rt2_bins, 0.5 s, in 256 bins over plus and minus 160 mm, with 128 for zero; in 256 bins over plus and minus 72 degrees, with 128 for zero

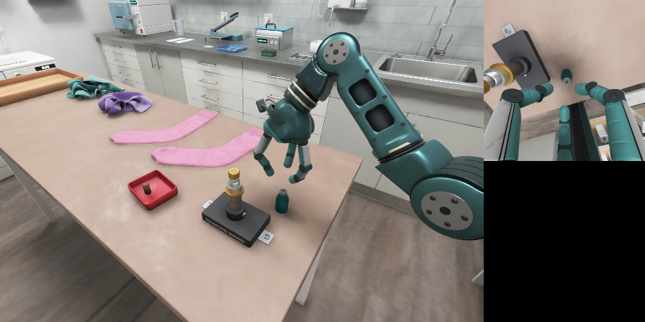R 568 -171 130, 0 1 -100, -83 -56 -1, 42, tips 0 -29 152, 25 15 152, -26 15 153. Base. Camera 436 227 460, 42 -69 -60, -86 -51 -2

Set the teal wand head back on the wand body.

0 126 125 101 128 128 128 183 128 128 128 128 128 128 128 128 128 128 128 128
